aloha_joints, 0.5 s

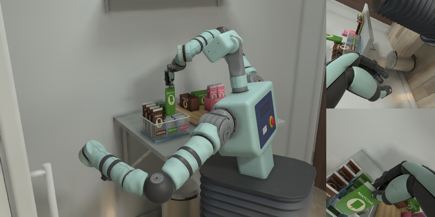R joints 144 56 -94 119 134 -116 154, 443 -92 270, 7 -3 -100, 87 -49 7, 0, tips 12 34 104, 20 45 106, 5 46 105. L joints 13 73 4 100 145 -97 -69, 433 376 21, 32 -16 -93, 23 97 -8, 13, tips 12 -27 104, 21 -53 105, 5 -52 105. Torso joints 183. Base. Camera -340 1252 701, 49 -80 -33, -86 -51 -2
[0.227, 1.271, 0.078, 1.743, 2.536, -1.685, -1.208, 0.17, 0.012, -0.027, 0.104, 0.021, -0.053, 0.105, 0.005, -0.052, 0.105, 2.522, 0.984, -1.643, 2.072, 2.333, -2.032, 2.696, 0.00, 0.012, 0.034, 0.104, 0.020, 0.045, 0.106, 0.005, 0.046, 0.105, 0.183, 0.000, 0.000, 0.000]

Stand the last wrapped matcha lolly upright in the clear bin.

[0.227, 1.271, 0.077, 1.743, 2.536, -1.685, -1.208, 0.17, 0.012, -0.027, 0.104, 0.021, -0.053, 0.105, 0.005, -0.053, 0.105, 2.516, 0.954, -1.686, 2.092, 2.309, -2.016, 2.773, 0.00, 0.015, 0.048, 0.099, 0.018, 0.037, 0.103, 0.004, 0.038, 0.101, 0.183, 0.000, 0.000, 0.000]
